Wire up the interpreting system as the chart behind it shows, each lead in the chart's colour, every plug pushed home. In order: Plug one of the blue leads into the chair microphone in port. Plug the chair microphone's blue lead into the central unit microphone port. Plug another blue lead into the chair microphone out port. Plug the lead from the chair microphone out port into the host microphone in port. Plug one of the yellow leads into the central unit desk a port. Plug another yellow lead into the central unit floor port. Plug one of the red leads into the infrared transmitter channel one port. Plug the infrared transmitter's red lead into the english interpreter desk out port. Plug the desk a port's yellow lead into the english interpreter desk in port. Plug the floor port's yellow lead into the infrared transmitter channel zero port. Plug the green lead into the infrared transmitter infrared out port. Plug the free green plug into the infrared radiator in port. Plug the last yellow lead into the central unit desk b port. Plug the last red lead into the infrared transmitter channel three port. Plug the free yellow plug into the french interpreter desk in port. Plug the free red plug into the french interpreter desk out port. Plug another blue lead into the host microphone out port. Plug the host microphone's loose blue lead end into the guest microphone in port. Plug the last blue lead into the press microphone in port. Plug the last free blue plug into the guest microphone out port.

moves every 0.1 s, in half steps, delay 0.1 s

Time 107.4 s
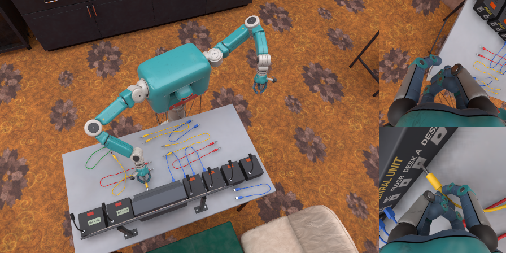C562 R439910363517584449475554580000t500517597i507500621m500484571r492500621e373828416 L618844491505590458509457410000t500483597i512500623m500516572r488500623e608796586

R502496492e506496494
R502498492
R500498496
hold
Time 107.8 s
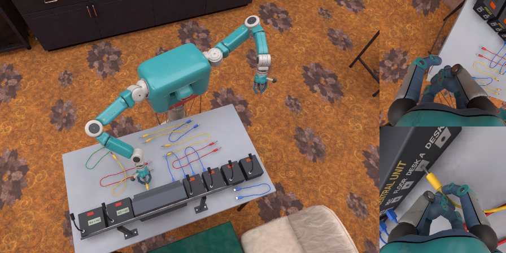C562 R440910361517584448475554580000t500517596i507500621m500485571r492500621e374828415 L618844491505590458509457410000t500484596i512500623m500515572r488500623e608796586

hold
R502496492
R507498481
R509498477
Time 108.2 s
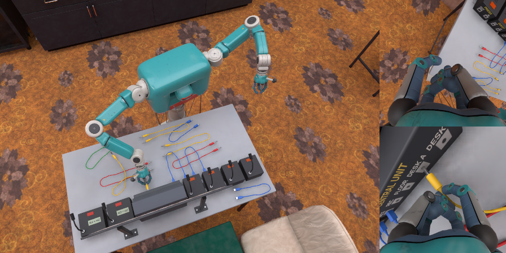C562 R440910360517584449475554580000t500517596i507500620m500485571r492500621e374828414 L618844491505590458509457410000t500483597i512500623m500516572r488500623e608796586

R508496475
R507496476
R508494475
R509496473m500499505
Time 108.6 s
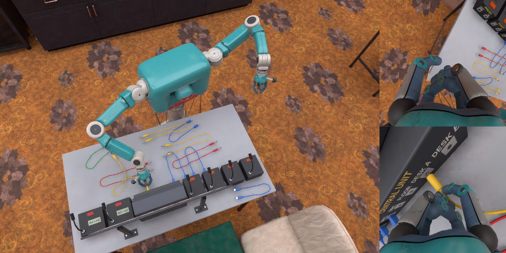C562 R441910357516585449475553581000t500517597i507500620m500484571r492500621e376830413 L618844492505590458509457410000t500484597i512500623m500516572r488500623e608796586

R509496473
R510496476
R509496473
hold
